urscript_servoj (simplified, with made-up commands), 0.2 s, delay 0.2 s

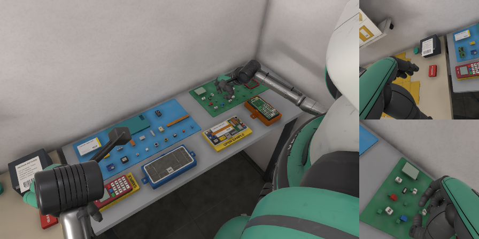R joints -7 20 14 102 11 -62 19, 427 -422 46, -1 0 -100, 90 -43 -1, 6, tips 18 32 106, 18 62 108, 7 44 75, -10 40 66, -21 39 60. L joints 19 52 0 134 49 -99 34, 415 274 341, 0 0 -100, -100 0 0, 96, tips 15 12 123, 21 -106 124, 4 -106 125, -12 -107 122, -28 -104 102. Torso joints 342. Base. Camera 116 328 812, 39 -53 -75, -83 -56 -3
right: servoj([-0.1287, 0.3566, 0.2493, 1.7841, 0.1914, -1.0837, 0.3299])
right: rq_move(239)
right: set_thumb([0.018, 0.032, 0.106])
right: set_index([0.018, 0.062, 0.108])
right: set_middle([0.007, 0.044, 0.075])
right: set_ring([-0.010, 0.040, 0.066])
right: set_little([-0.021, 0.039, 0.060])
left: servoj([0.3379, 0.9130, -0.0010, 2.3390, 0.8513, -1.7255, 0.5906])
left: rq_move(0)
left: set_thumb([0.015, 0.012, 0.123])
left: set_index([0.021, -0.106, 0.124])
left: set_middle([0.004, -0.106, 0.125])
left: set_ring([-0.012, -0.107, 0.122])
left: set_little([-0.028, -0.104, 0.102])
set_torso([0.342])
set_base([0.000, 0.000, 0.0000])

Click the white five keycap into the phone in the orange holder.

right: servoj([0.1122, 0.3355, 0.1306, 1.5171, 0.1212, -1.0201, 0.3363])
right: rq_move(238)
right: set_index([0.018, 0.063, 0.108])
left: servoj([0.3356, 0.9131, 0.0014, 2.3407, 0.8524, -1.7257, 0.5909])
set_base([0.000, 0.000, 0.0003])
